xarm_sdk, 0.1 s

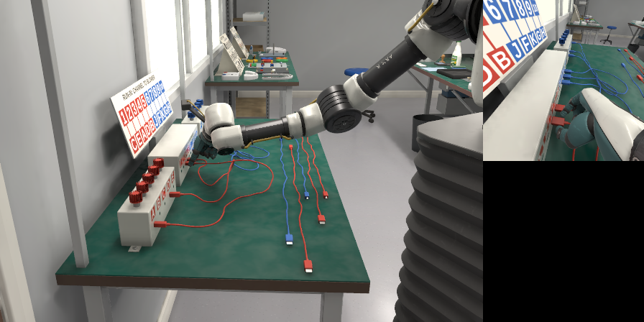R 421 -707 51, 44 -31 -85, -62 -78 -4, 9, tips 13 31 123, 15 64 125, 7 45 63, -10 43 56, -22 42 51. Base. Camera 834 468 507, -41 -84 -35, -89 45 -1
arm.set_servo_cartesian([420.6, -707.2, 50.6, -177.4, -32.1, -40.1])
arm.set_gripper_position(77)
arm.move_thumb(12.9, 31.2, 123.3)
arm.move_index(15.5, 64.4, 125.5)
arm.move_middle(6.6, 45.4, 62.8)
arm.move_ring(-9.9, 42.8, 56.0)
arm.move_little(-22.0, 42.2, 51.0)
base.move(0.0, 0.0, 0.0)

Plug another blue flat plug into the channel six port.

arm.set_servo_cartesian([415.6, -704.9, 66.9, -177.4, -32.1, -39.8])
arm.set_gripper_position(83)
arm.move_thumb(13.0, 31.3, 123.4)
arm.move_index(15.3, 64.9, 125.5)
arm.move_middle(6.6, 45.0, 64.3)
arm.move_ring(-9.9, 42.4, 56.8)
arm.move_little(-21.8, 41.7, 52.0)
